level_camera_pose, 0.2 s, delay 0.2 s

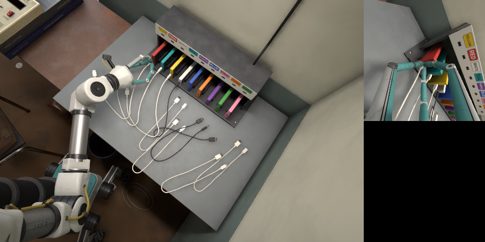R -61 787 499, 56 46 69, 81 -47 -35, 1, tips 0 -9 197, 2 1 198, -9 2 198. Base. Camera 841, 8 95 31, 100 -8 0
R485697375556546569581453465001t500500500i500500500m500500500 B500500500

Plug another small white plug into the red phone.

R485697375557544570581453464002t500499500i501501500m499500500
